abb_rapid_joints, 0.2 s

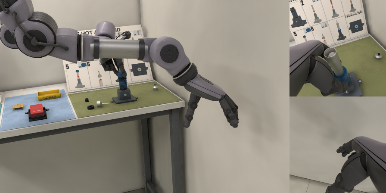R joints 21 -12 62 -16 -46 8, 601 -164 113, 0 0 -100, 100 0 0, 96, tips 15 -12 123, 26 105 124, 5 106 125, -16 106 122, -40 102 103. L joints -9 6 92 -34 -81 124, 364 425 118, 34 8 -94, 36 -93 5, 44, tips 15 -17 124, 23 -76 125, 5 -76 125, -11 -40 66, -27 -38 60. Torso joints 654. Base. Camera 412 -1050 477, 3 95 -30, 100 -5 -7
T_ROB_R: MoveAbsJ [20.9,-11.9,61.5,-16.0,-46.2,7.8], vmax, fine, tool0;
T_ROB_R: g_MoveTo 96.0;
T_ROB_R: Set_thumb [15.0,-12.0,123.1];
T_ROB_R: Set_index [25.9,105.4,124.4];
T_ROB_R: Set_middle [5.0,106.3,125.3];
T_ROB_R: Set_ring [-16.1,106.2,121.7];
T_ROB_R: Set_little [-39.7,102.0,103.2];
T_ROB_L: MoveAbsJ [-9.5,5.8,92.1,-33.5,-81.0,124.2], vmax, fine, tool0;
T_ROB_L: g_MoveTo 44.3;
T_ROB_L: Set_thumb [14.7,-17.1,124.3];
T_ROB_L: Set_index [23.2,-76.5,125.4];
T_ROB_L: Set_middle [5.0,-76.3,125.0];
T_ROB_L: Set_ring [-11.3,-40.0,65.9];
T_ROB_L: Set_little [-27.1,-37.8,59.7];
Set_torso [653.5];
Set_base [0.0,0.0,0.0];

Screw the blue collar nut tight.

T_ROB_R: MoveAbsJ [20.9,-11.9,61.5,-15.9,-46.2,7.8], vmax, fine, tool0;
T_ROB_L: MoveAbsJ [1.0,3.8,82.2,-32.2,-98.4,144.5], vmax, fine, tool0;
T_ROB_L: g_MoveTo 34.8;
T_ROB_L: Set_thumb [14.7,-22.1,124.3];
T_ROB_L: Set_index [23.1,-71.3,125.4];
T_ROB_L: Set_middle [5.0,-71.4,125.0];
T_ROB_L: Set_ring [-11.4,-39.8,65.5];
T_ROB_L: Set_little [-27.4,-38.0,59.4];
